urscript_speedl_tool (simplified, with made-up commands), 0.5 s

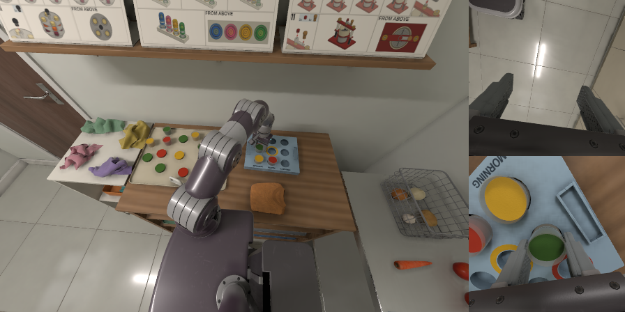R 146 783 562, 0 100 0, -82 0 57, 49. L -412 646 -474, 0 100 0, -7 0 -100, 94. Base. Head -86 57. Camera 838, 0 84 54, 100 0 0

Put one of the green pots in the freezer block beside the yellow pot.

right: speedl(in_tool([-0.001, 0.000, 0.008, 0.00, 0.00, 0.00]), a=5)
right: rq_move(82)
left: speedl(in_tool([0.000, 0.000, 0.000, 0.00, 0.00, 0.00]), a=5)
left: rq_move(0)
set_base([0.000, 0.000, 0.000])
set_head([0.00, 0.00])
